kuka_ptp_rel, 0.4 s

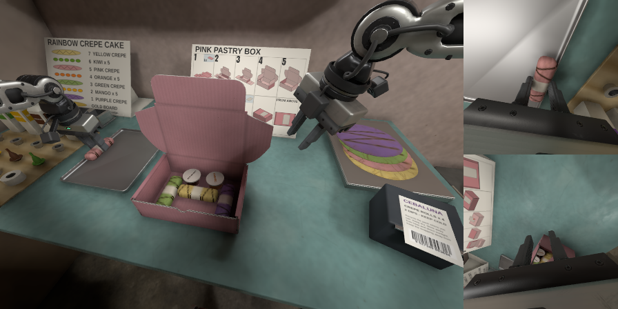R joints 122 33 -112 102 -67 64 -66, 461 -72 161, 17 25 -95, -76 -59 -29, 32. L joints 109 71 -123 72 -79 66 0, 485 530 28, 21 1 -98, -3 100 0, 32. Torso joints 308. Base. Camera 123 15 389, 74 14 -66, 18 -98 0

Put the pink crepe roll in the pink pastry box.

L: PTP_REL {A1 -0.06, A2 0.02, A3 0.07, A4 -0.16, A5 0.10, A6 0.02, A7 -0.29}
L: GRIP(29.6)
